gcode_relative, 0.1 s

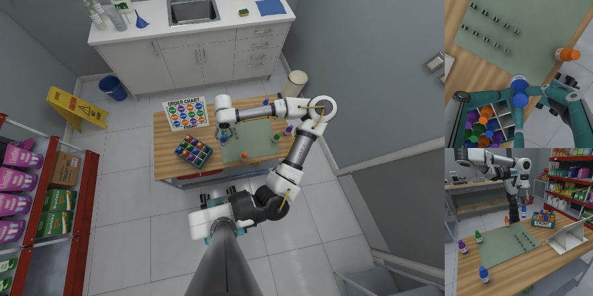R 451 -122 1033, -2 0 -100, -100 7 2, 20, tips 0 -14 199, 15 9 199, -15 9 199. Base. Camera 62 -22 1854, 36 -9 -93, -24 -97 0

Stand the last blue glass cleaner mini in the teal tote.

G91 G1 X1.8 Y22.3 Z-0.1 A0.0 B0.0 C0.0 S5.1
